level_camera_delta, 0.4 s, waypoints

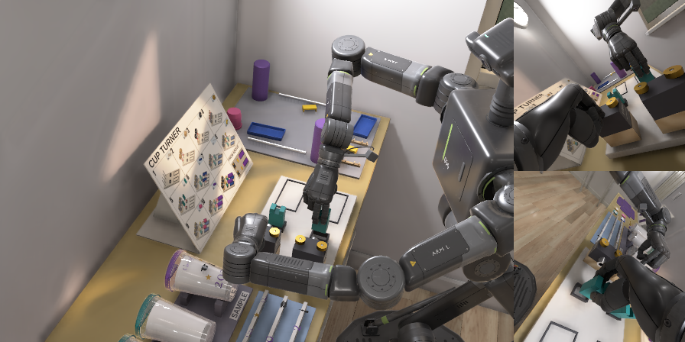R 235 1122 1200, 0 100 0, -35 0 -94, 17, tips 16 30 124, 24 63 125, 5 63 125, -10 43 56, -22 41 51. L 70 1113 1104, 13 84 53, -13 55 -83, 0, tips 21 -44 80, 17 -52 126, 6 -43 75, -10 -40 67, -22 -39 60. Base. Camera 2029, 3 63 77, 100 -6 0

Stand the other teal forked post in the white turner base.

R501507498500499500485t505537481i497480492m500481490r500499500l500500500 L501515502498500499500t500500500i500499500m500500501r500500501l500500501 B500500500
